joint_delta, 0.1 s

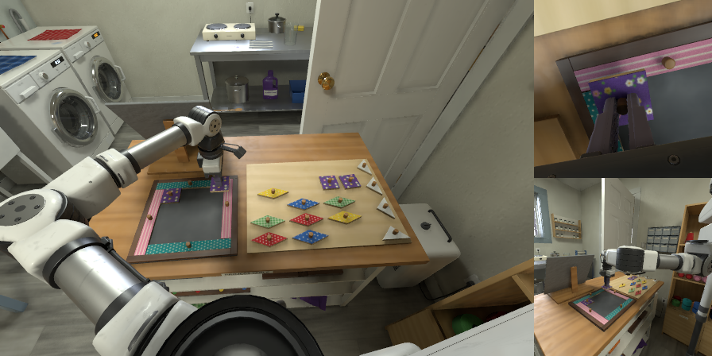R joints -49 94 94 101 87 86 51, 753 -8 890, 0 0 -100, -98 21 0, 11. Torso joints 639. Base. Camera 246 -22 1430, 65 -19 -74, -28 -96 0

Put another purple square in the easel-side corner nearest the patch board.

R479487508498515498518489 T505
